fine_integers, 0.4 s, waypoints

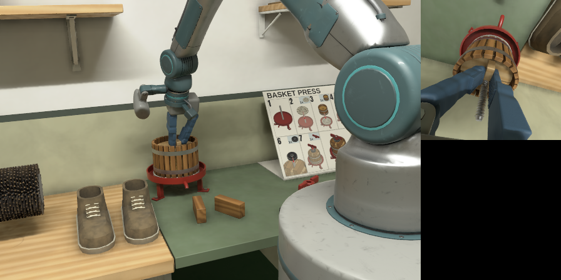R 697 190 161, 34 4 -94, -6 100 2, 13. Base. Camera -412 389 470, 93 -26 -26, -28 -96 -4
69743,18984,16147,-818,27933,430,1284,0,0,0

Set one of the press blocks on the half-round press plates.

69716,19160,16528,-812,27891,462,2784,17,6,0
